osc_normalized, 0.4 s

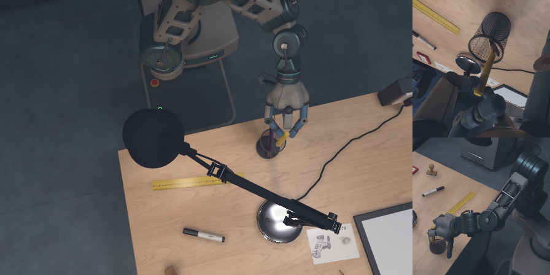R 508 231 177, 67 -6 -74, 27 95 17, 11, tips 0 -14 157, 128 0 134, 0 16 161, 23 0 98. Camera 694 -45 1011, -26 5 -97, 23 97 -1

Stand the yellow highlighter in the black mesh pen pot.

[0.000, 0.003, -0.248, 0.000, 0.000, 0.000, 1.00, 0.000, 0.000, 0.000, 0.000, 0.000, 0.000, 0.000, 0.000, 0.000, 0.000, 0.000, 0.000]
